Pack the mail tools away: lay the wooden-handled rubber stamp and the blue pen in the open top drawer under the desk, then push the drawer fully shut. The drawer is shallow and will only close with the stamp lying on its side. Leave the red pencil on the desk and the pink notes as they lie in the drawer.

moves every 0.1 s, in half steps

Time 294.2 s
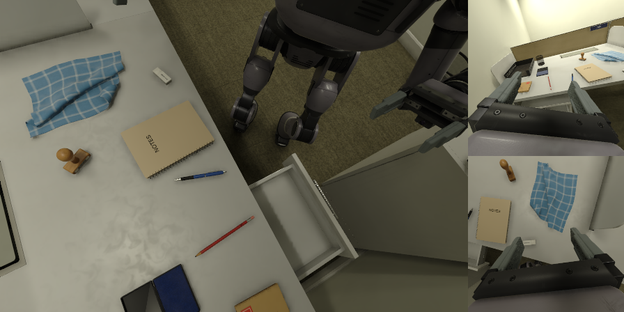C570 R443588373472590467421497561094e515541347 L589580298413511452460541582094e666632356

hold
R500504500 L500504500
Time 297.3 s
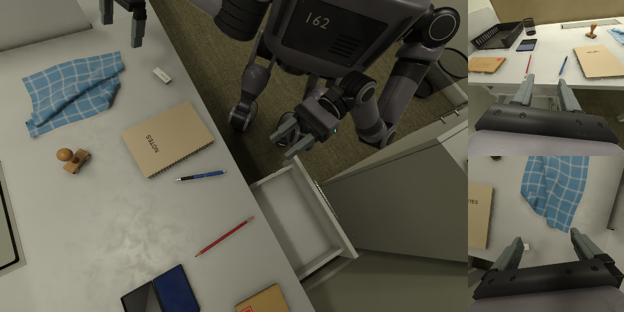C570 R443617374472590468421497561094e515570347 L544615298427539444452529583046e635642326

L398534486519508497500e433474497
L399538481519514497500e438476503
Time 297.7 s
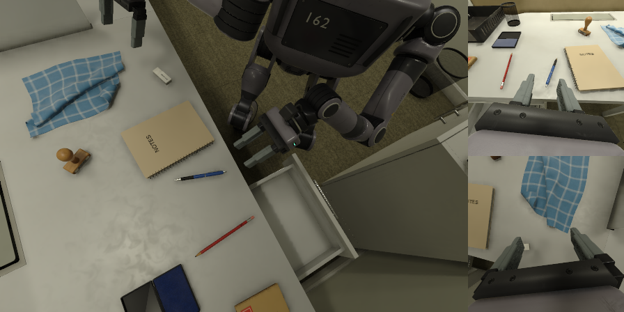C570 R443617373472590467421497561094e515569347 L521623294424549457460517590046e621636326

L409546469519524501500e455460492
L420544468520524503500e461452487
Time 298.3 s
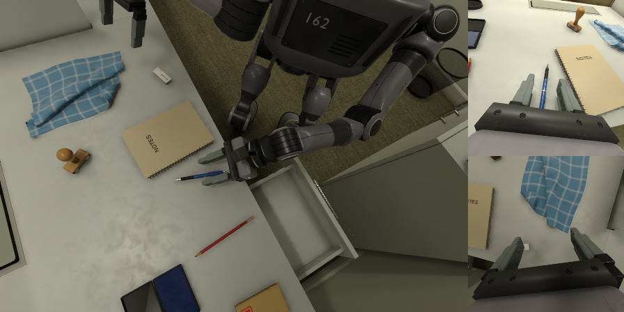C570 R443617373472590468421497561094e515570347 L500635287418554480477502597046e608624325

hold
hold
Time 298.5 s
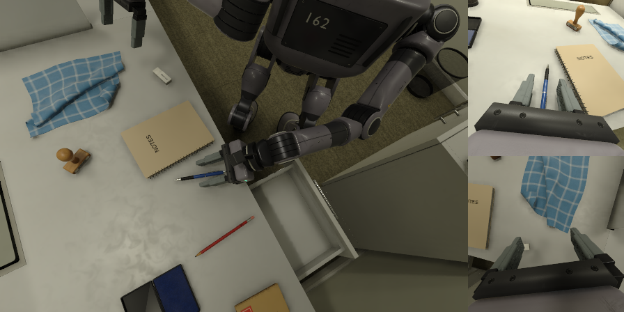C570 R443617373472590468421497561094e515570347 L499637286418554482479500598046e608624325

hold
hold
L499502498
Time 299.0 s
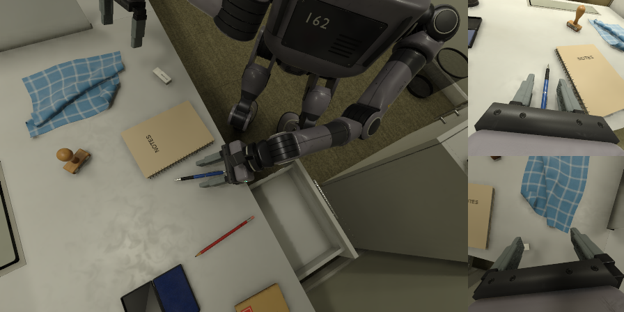C570 R443617373472590467421497561094e515570347 L499637285418554482479500598046e607624325

L494510501
L494510501502498499500
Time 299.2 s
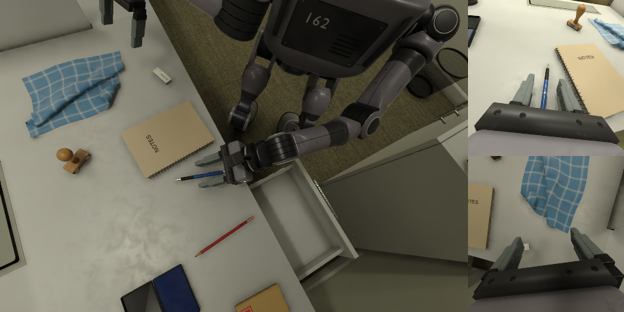C570 R443617373472590467421497561094e515570347 L498638286418554482479500598046e607624326

L494512501
L493510499
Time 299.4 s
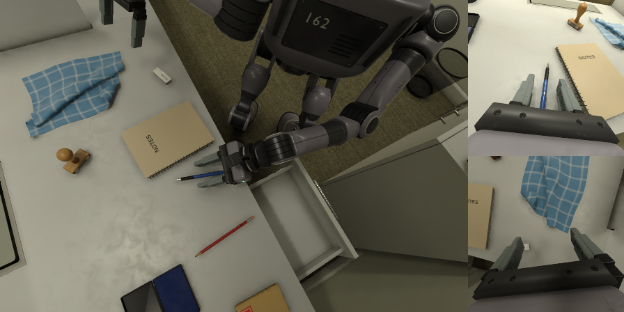C570 R443617373472590468421497561094e515570347 L498639286418554482478500598046e606624326

L496512500
L497510499
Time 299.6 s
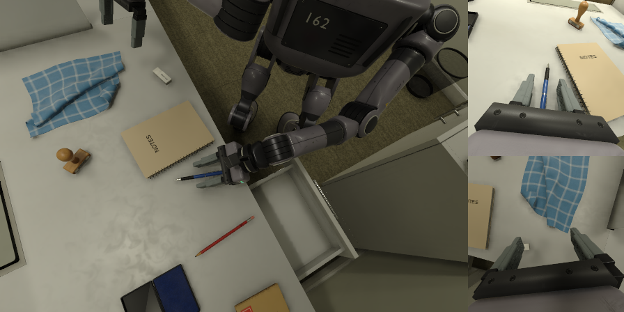C570 R443617373472590468421497561094e515570347 L497640286418554482478499598046e606624327

L500512500
L500512500
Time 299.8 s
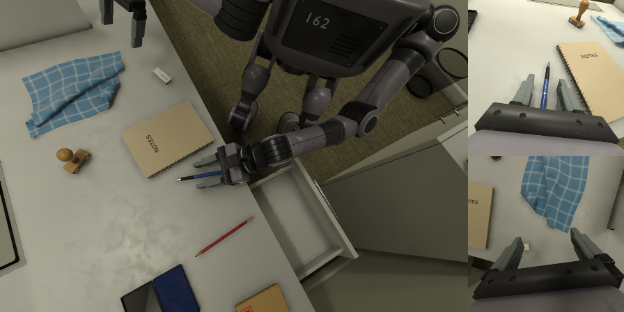C570 R443617373472590468421497561094e515570347 L497641286418554482478500598046e606624327

L500514500
L500500500
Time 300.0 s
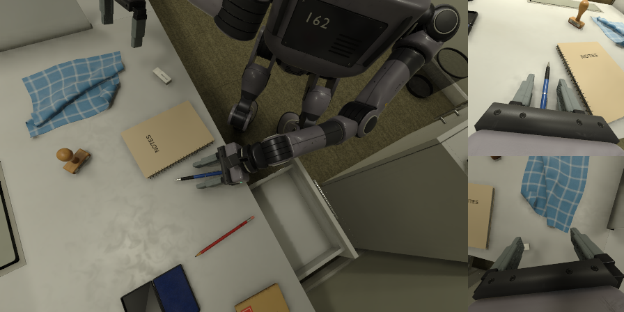C570 R443617374472590467421497561094e515570347 L497641286418553481478500598046e606625327

hold
hold
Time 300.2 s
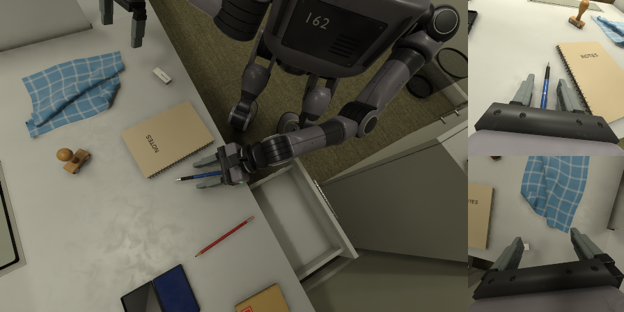C570 R443617373472590468421497561094e515570347 L497641285418554482478500598046e606624327

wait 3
L500500500500500500460
L500500500500500500460
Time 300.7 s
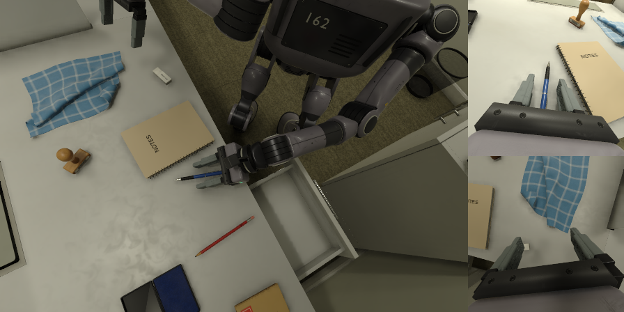C570 R443617373472590467421497561094e515570347 L497641286418554482478500598046e606624327

L500500500500500500460
hold
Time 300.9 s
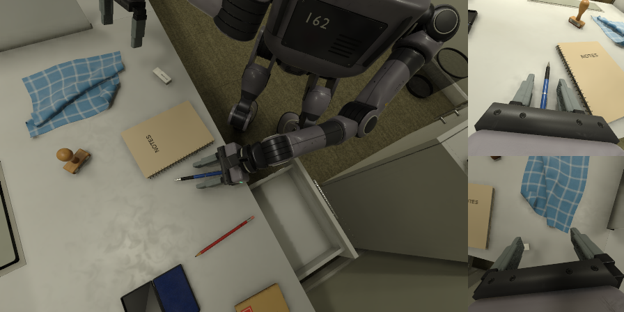C570 R443617373472590467421497561094e515570347 L497641286418554482478500598046e606624327

hold
L500500500500500500484
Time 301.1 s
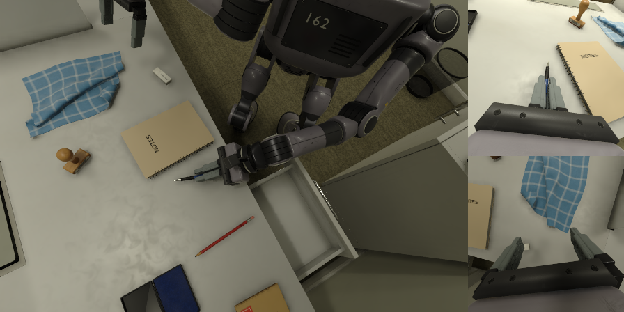C570 R443617373472590467421497561094e515570347 L497641286418554482478500598009e606624327

hold
hold
L506492503
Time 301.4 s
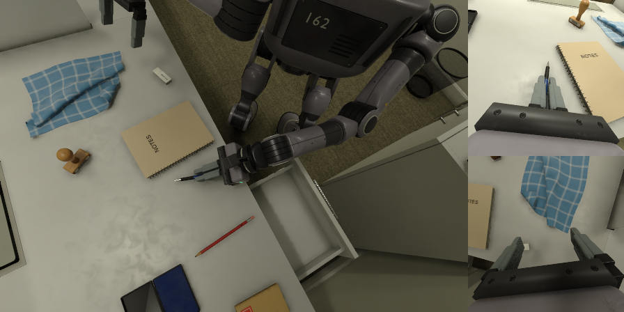C570 R443617373472590467421497561094e515570347 L497641286418554482478500598009e606624327

L523472508503504501500
L545456512507508501500
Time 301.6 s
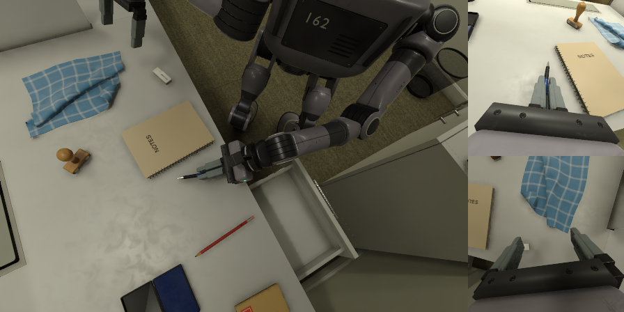C570 R443617373472590467421497561094e515570347 L499639286418554483479499598009e608625326

L571446519513514502500
L590448525515520503500
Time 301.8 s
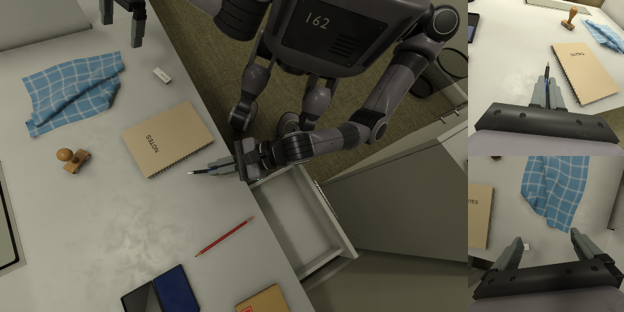C570 R443617373472590467421497561094e515570347 L505634288417554488483495598009e614626323

L603458527517524502500
L610470528519524501500
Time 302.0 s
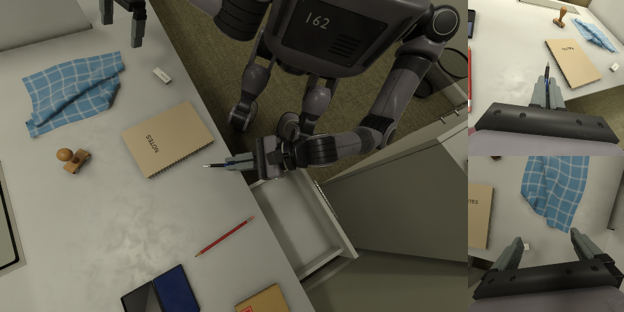C570 R443617373472590467421497561094e515570347 L519628292416554500493488599009e622629320

L614486523519524501500
L613506517515524503500e578534502
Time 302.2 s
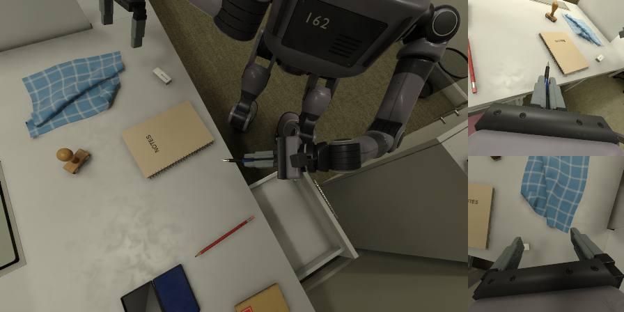C570 R443617373472590467421497561094e515570347 L530627294416553510500482598009e630631319

L608530508513522502500e574538511
L596554497507518501500e567538516
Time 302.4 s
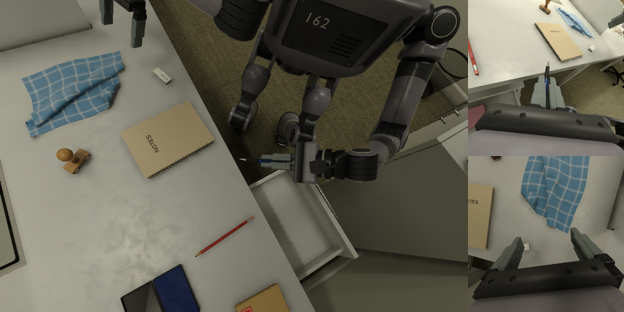C570 R443617373472590467421497561094e515570347 L541631295416551518508478597009e638635320

L580576485
L559592478497506499500
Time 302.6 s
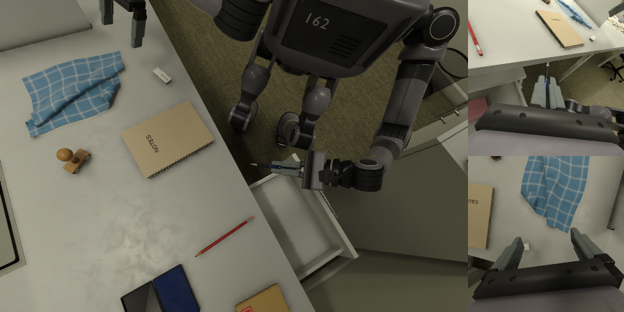C570 R443617373472590467421497561094e515570347 L547637293417551520510478597009e645639322

L537602471493502499500
L523610466490498498500
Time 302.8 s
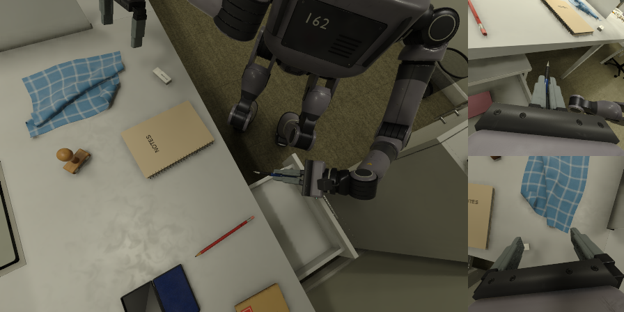C570 R443617373472590467421497561094e515570347 L552648290417552520511480597009e648642324

L509610466487494498500
L500612466487492498500
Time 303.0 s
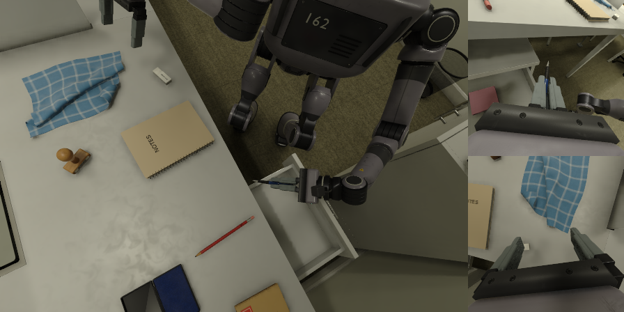C570 R443617373472590467421497561094e515570347 L553662286417554515509485599009e649645327

L493612465486490499500
L489610465486490499500
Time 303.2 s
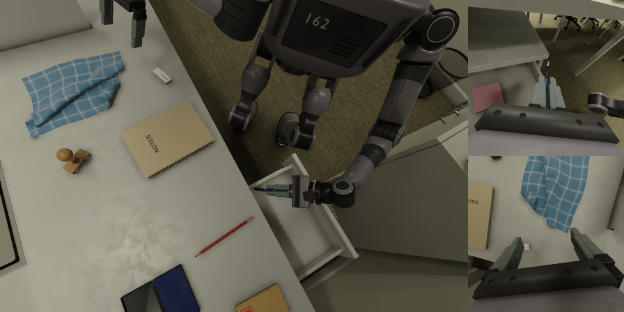C570 R443617373472590467421497561094e515570347 L552673282417554510505490599009e648647329

L485612467486490499500e461516521
L484608470487490498500e453512518
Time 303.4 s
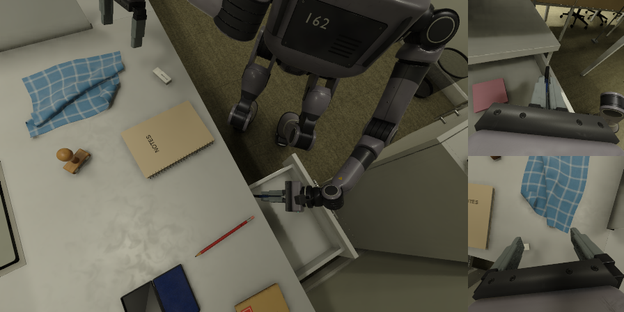C570 R443617373472590467421497561094e515570347 L551682280417555506503494600009e644648331

L486596478490492498500
L489584483492494497500
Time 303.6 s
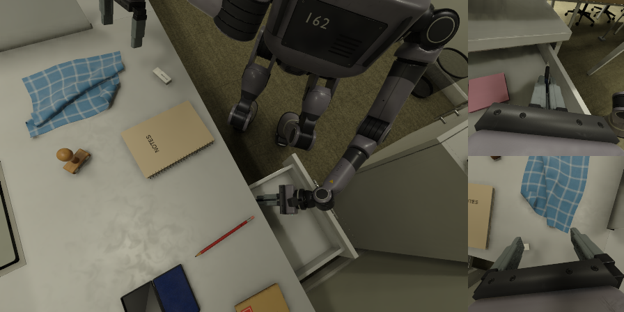C570 R443617373472590468421497561094e515570347 L549693277417556502500497600009e639649332

L491564491495496498500
L495544496
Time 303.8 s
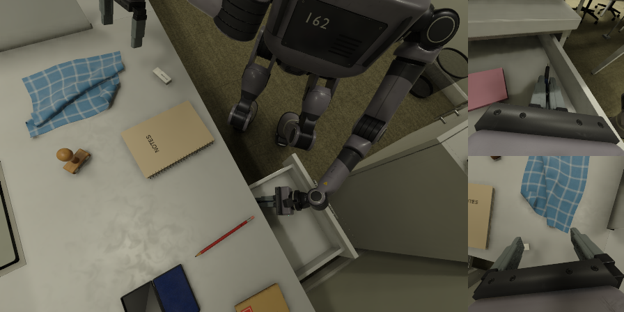C570 R443617373472590468421497561094e515570347 L548700276417556500499499600009e635649332

L499520498
hold
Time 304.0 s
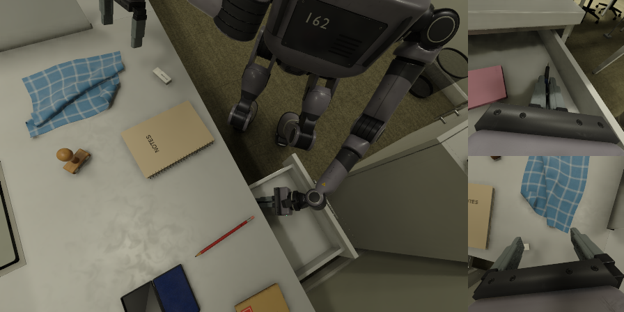C570 R443617373472590468421497561094e515570347 L548702276417556499499500600009e633648332

hold
L500502500
L500506500
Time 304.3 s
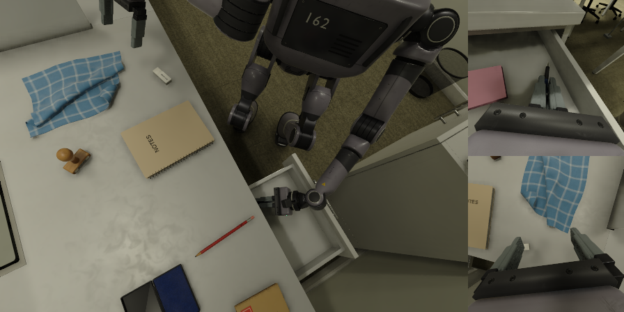C570 R443617373472590467421497561094e515570347 L548703276417556499499500600009e633648332

L500508500
L500510500
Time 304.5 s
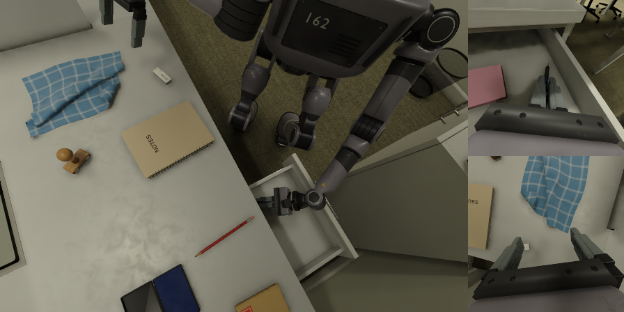C570 R443617373472590467421497561094e515570347 L548704276417556499499500600009e632648332

L500512500
L498512501
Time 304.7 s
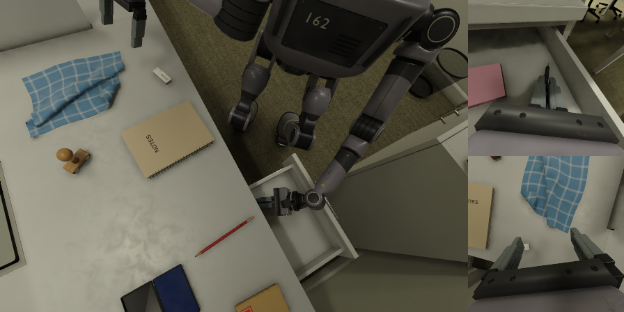C570 R443617373472590467421497561094e515570347 L548705276417556499498500600009e631648332

L498512501
L500512500
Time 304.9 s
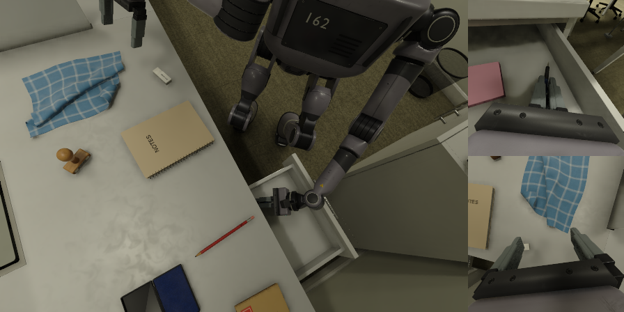C570 R443617373472590467421497561094e515570347 L548706276417556499499500600009e630647332

L500512500
L500500500
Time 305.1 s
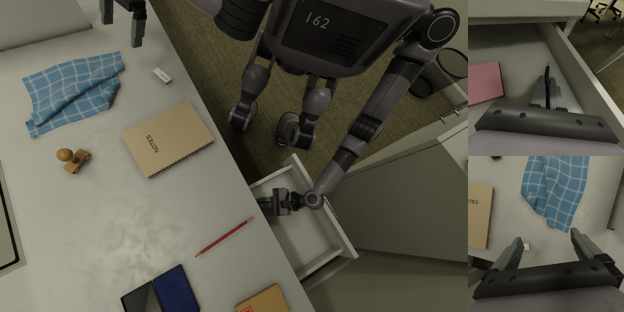C570 R443617374472590467421497561094e515570347 L548706276417556499499500600009e629647332

hold
hold
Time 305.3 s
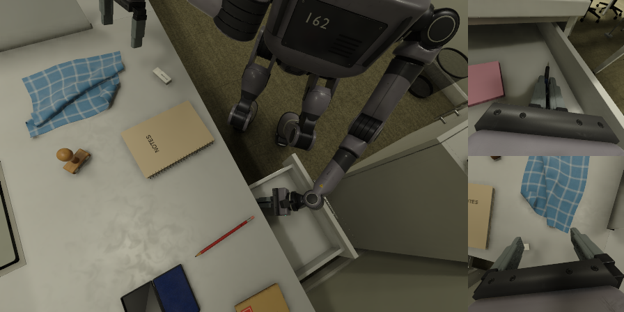C570 R443617373472590468421497561094e515570347 L548706276417556499499500600009e630647332

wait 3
R500500500500500500468 L500500500500500500537
hold
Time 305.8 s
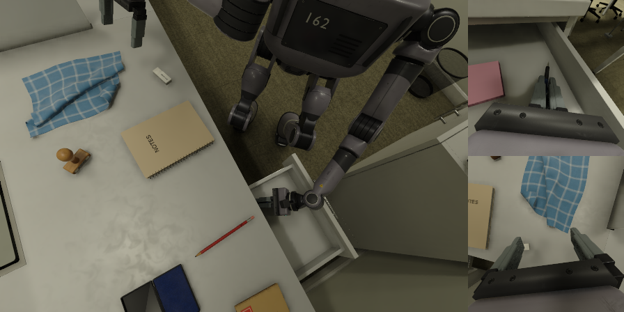C570 R443617373472590468421497561094e515570347 L548706276417556499498500600009e630647332

L502500499
hold
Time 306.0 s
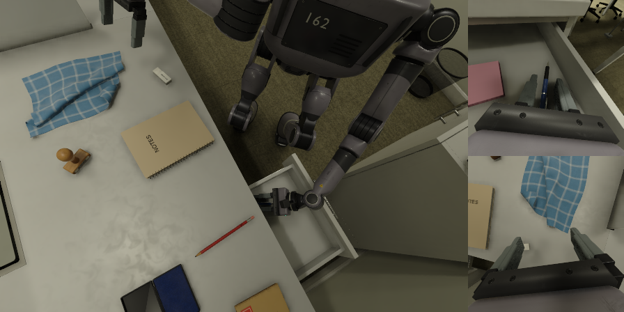C570 R443617373472590468421497561094e515570347 L548706276417556499498500600046e630647332

hold
L500500500
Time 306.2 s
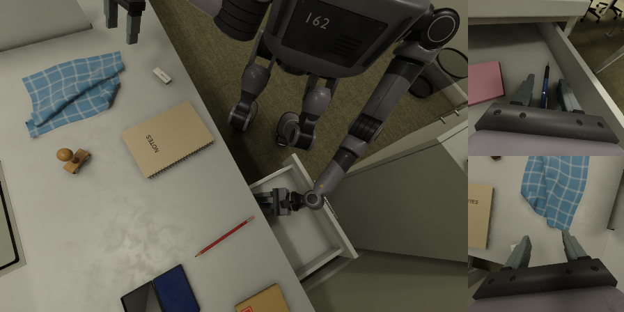C570 R443617373472590468421497561062e515570347 L548706276417556499498500600046e630647332

R499500498 L502498499
R494502476496496502500 L513480500498498501500
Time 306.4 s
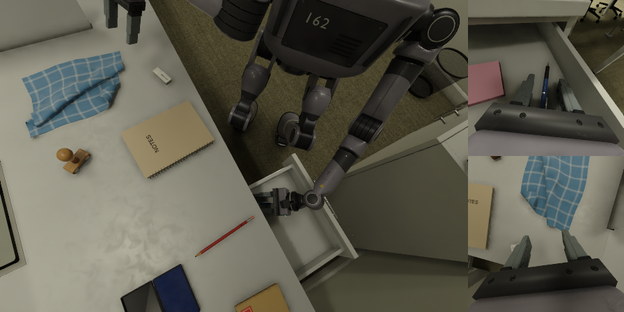C570 R443617373472590468421497561062e515570347 L548706276417556499498500600046e630647332

R487504450491492505500 L527458504498494501500
R480504427485488510500 L544442511498490501500
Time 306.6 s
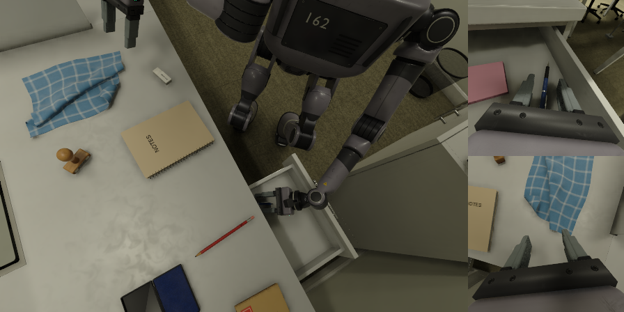C570 R442617370472589465420498560062e516570347 L550704276417556498497500600046e637650334

R476504416481488512500 L553434515498486501500
R473504406478484514500 L567434519498482501500
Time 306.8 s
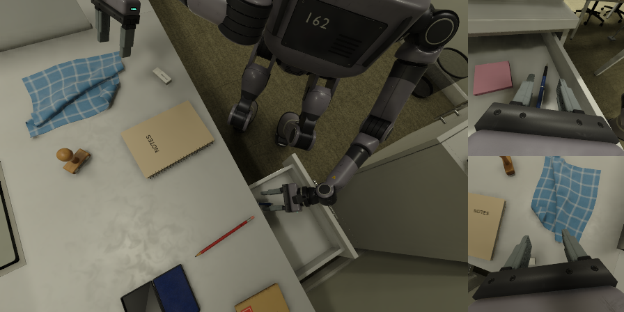C570 R439618360469585457417498556062e517572346 L556695278417556492492501600046e647653336

R471504398476480515500 L577434525498478501500e607518543
R468502397476478515500 L587438531496474502500e606514555
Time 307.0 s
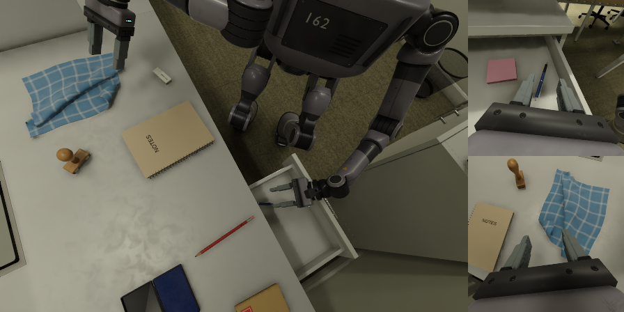C570 R436618350468580449413498550062e518573346 L564689280418556486484502599046e658655340

R468502397475476513500 L592442533496470502500
R468500401476472510500 L592448533497470504500
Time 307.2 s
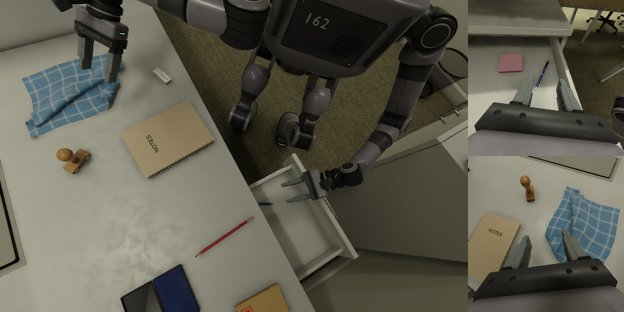C570 R433618339470574440410498543062e516574346 L573682284420555476474503596046e669656347

R468500406479468507500 L592452533499472503500
R469498412482468505500 L595452534498472501500
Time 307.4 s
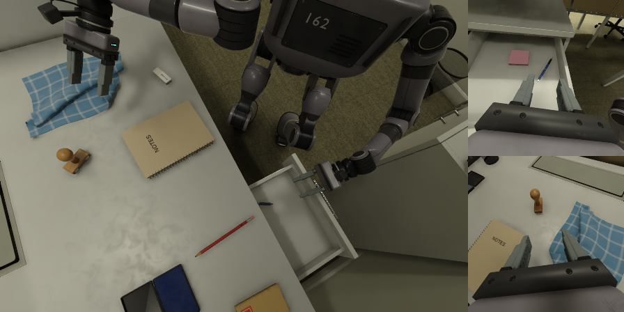C570 R430618329475568431405498532062e512575346 L583677288422554468464503593046e679655353

R471500416484466504500 L597452535497472499500
R473500419485466501500 L592454533500474500500
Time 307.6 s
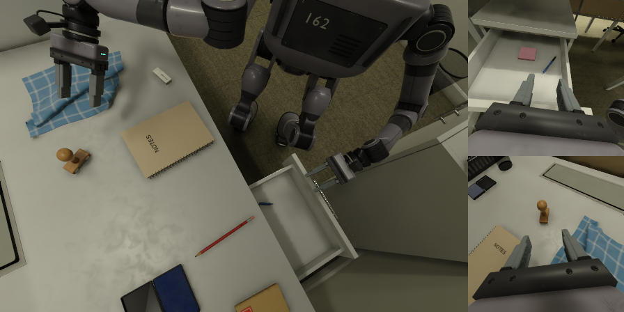C570 R427618320483564425402499521062e506576347 L593672292426554460455504589046e687653361

R472502425488466499500 L580458528500480500500
R475504432490466498500 L566464522500484500500
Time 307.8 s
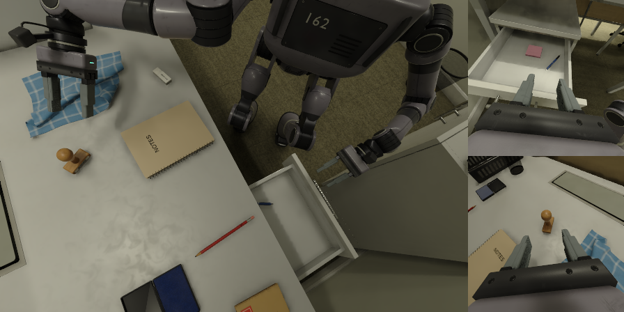C570 R424618312493561421400500509062e499578349 L601668295429554455449504586046e693650367

R479508439490468498500 L552472518500488500500
R486510451493476499500 L532482510
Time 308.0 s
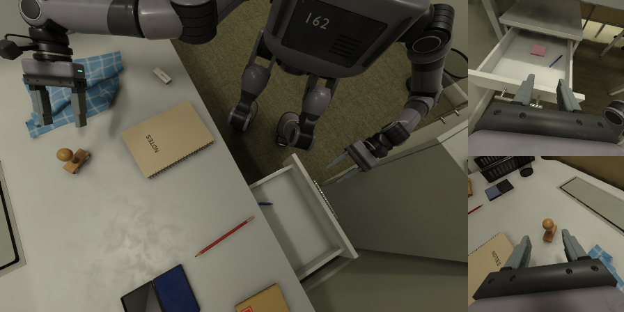C570 R422619307500559419400500500062e492580352 L605665297430554452446504584046e698647371

R489510463494482501500 L515492503
R494508476496488500500
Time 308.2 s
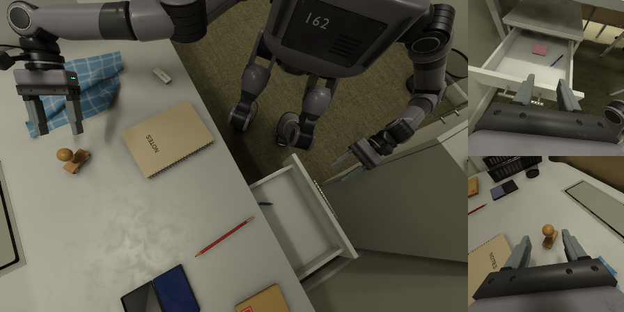C570 R421620301508557418400500490062e487582355 L608663298431554451444504583046e699645372

R497504490
hold
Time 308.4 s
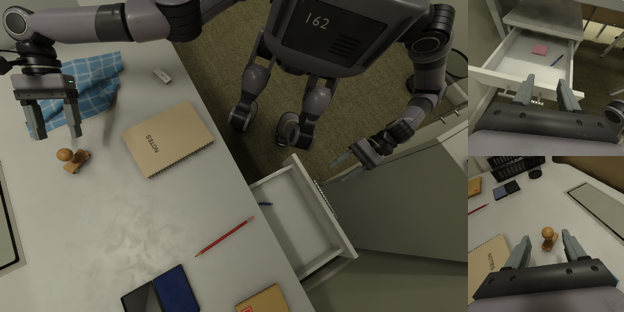C570 R420621300511556418401501488062e485583356 L608663298431554451444504583046e699646372

R500500500
hold
hold
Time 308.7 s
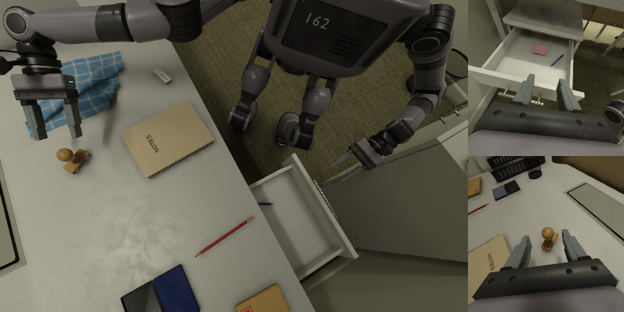C570 R420620300510556418401500488062e485583355 L608663298431554451444504583046e699646372

R498500501e502530495
Re503554492
